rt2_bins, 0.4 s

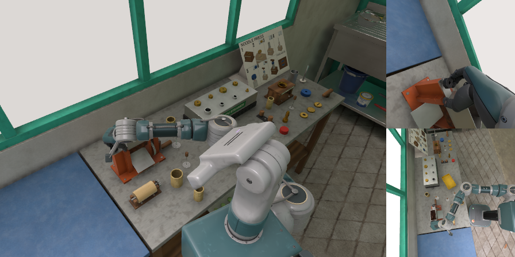R 657 124 176, 21 -28 -94, 81 58 1, 38, tips 14 23 124, 23 81 126, 7 70 125, -10 40 66, -22 39 60. Base. Camera -124 232 1005, 62 -36 -69, -47 -88 3

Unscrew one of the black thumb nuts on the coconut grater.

0 143 133 129 127 127 108 171 129 128 128 128 127 128 128 127 128 128 128 128 128 128 128 128 128 129
